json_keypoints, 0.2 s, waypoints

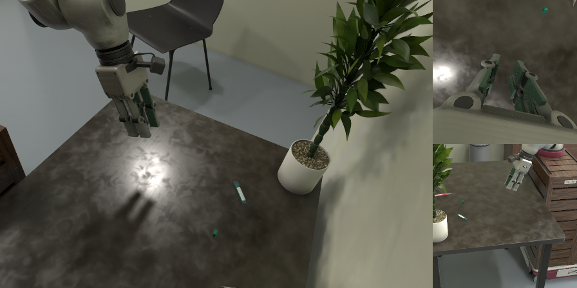R 621 370 892, 37 0 -93, 1 -100 0, 28. Camera 863 -62 1353, -12 70 -70, 92 35 18
{"arm": {"points": [577.3, 369.9, 1003.9, 621.4, 393.8, 892.3, 621.6, 346.0, 892.4]}}

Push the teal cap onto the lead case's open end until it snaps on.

{"arm": {"points": [612.7, 350.6, 988.0, 668.2, 374.9, 881.6, 668.4, 327.0, 881.6]}}
